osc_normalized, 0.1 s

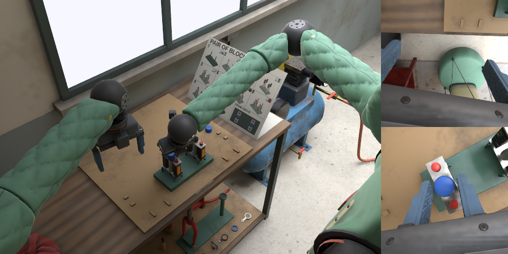R 735 -50 149, 43 -15 -89, -33 -95 0, 34. L 697 174 325, 2 -1 -100, -26 -97 0, 110. Camera 86 550 1050, 51 -55 -66, -74 -67 -1

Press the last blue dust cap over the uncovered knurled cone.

[0.019, -0.069, 0.032, -0.001, 0.010, 0.006, 0.30, 0.000, 0.000, 0.000, 0.000, 0.000, 0.000, -1.00]
